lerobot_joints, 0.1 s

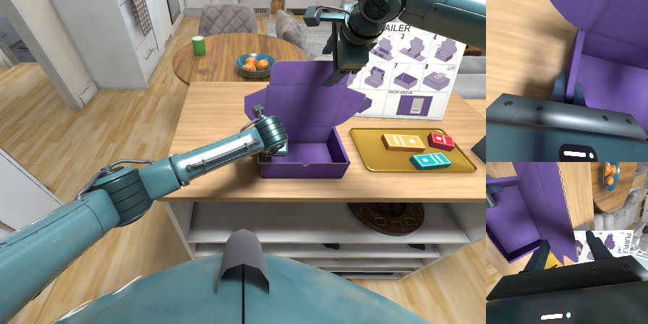R joints 99 42 -89 92 69 -72 -37, 618 -199 1124, 60 2 -80, 80 0 60, 70. L joints 56 -1 -72 69 22 -79 65, 571 -54 881, 54 1 -84, 0 -100 -1, 9. Torso joints 441. Base. Head 0 49. Camera 106 1 1367, 66 0 -75, 0 -100 0
{"right_j1.pos": 98.6, "right_j2.pos": 42.1, "right_j3.pos": -88.8, "right_j4.pos": 92.4, "right_j5.pos": 68.7, "right_j6.pos": -72.4, "right_j7.pos": -36.8, "right_grip.pos": 64, "left_j1.pos": 56.2, "left_j2.pos": -0.9, "left_j3.pos": -71.6, "left_j4.pos": 69.4, "left_j5.pos": 22.0, "left_j6.pos": -79.4, "left_j7.pos": 65.4, "left_grip.pos": 9, "t1.pos": 441.5, "forward.pos": 0.0, "left.pos": 0.0, "turn_left.pos": 0.0, "pan.pos": 0.1, "tilt.pos": 48.6}

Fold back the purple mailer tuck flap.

{"right_j1.pos": 99.3, "right_j2.pos": 41.8, "right_j3.pos": -90.4, "right_j4.pos": 91.5, "right_j5.pos": 69.1, "right_j6.pos": -71.1, "right_j7.pos": -36.8, "right_grip.pos": 64, "left_j1.pos": 55.8, "left_j2.pos": -1.1, "left_j3.pos": -72.6, "left_j4.pos": 68.7, "left_j5.pos": 20.2, "left_j6.pos": -78.4, "left_j7.pos": 66.4, "left_grip.pos": 6, "t1.pos": 440.1, "forward.pos": 0.2, "left.pos": 0.0, "turn_left.pos": 0.0, "pan.pos": 0.2, "tilt.pos": 48.6}
